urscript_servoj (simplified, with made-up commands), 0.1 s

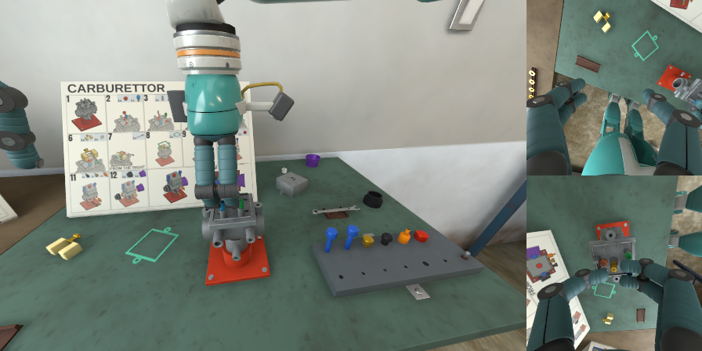R joints 91 32 -75 99 -94 87 89, 407 6 139, 0 0 -100, -100 7 0, 13, tips 0 -16 129, 12 15 130, -12 14 130. L joints 89 79 -71 125 -81 86 -4, 369 235 219, 1 0 -100, 34 -94 0, 80, tips 0 49 146, 12 -48 146, -12 -48 146. Torso joints 480. Base. Head -9 29. Camera 198 -13 281, 87 -13 -48, -15 -99 0
right: servoj([1.5857, 0.5612, -1.3043, 1.7239, -1.6424, 1.5256, 1.5540])
right: rq_move(228)
right: set_thumb([0.000, -0.016, 0.129])
right: set_index([0.012, 0.015, 0.130])
right: set_middle([-0.012, 0.014, 0.130])
left: servoj([1.5609, 1.3847, -1.2415, 2.1838, -1.4050, 1.4924, -0.0748])
left: rq_move(93)
left: set_thumb([0.000, 0.049, 0.146])
left: set_index([0.012, -0.048, 0.146])
left: set_middle([-0.012, -0.048, 0.146])
set_torso([0.480])
set_base([0.000, 0.000, 0.0000])
set_head([-0.1498, 0.4999])

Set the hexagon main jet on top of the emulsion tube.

right: servoj([1.5853, 0.6004, -1.3059, 1.7522, -1.6335, 1.5200, 1.1609])
right: rq_move(227)
right: set_thumb([0.000, -0.015, 0.130])
right: set_index([0.012, 0.016, 0.131])
right: set_middle([-0.012, 0.015, 0.131])
left: servoj([1.5624, 1.3813, -1.2417, 2.1843, -1.4052, 1.4939, -0.0708])
left: rq_move(92)
set_head([-0.1472, 0.4990])
